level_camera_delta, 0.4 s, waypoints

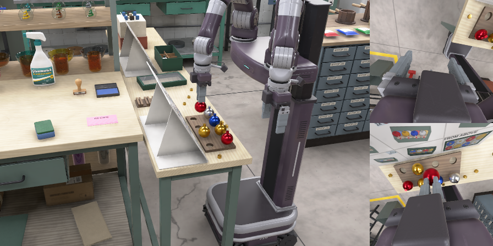R 82 682 1420, 0 100 0, -26 0 96, 11. L 308 615 1111, 0 100 0, -27 0 96, 94. Base. Camera 841, 1 49 87, 100 -2 0

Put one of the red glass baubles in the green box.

R500500500500500500499 L500500500500500500500 B501423501
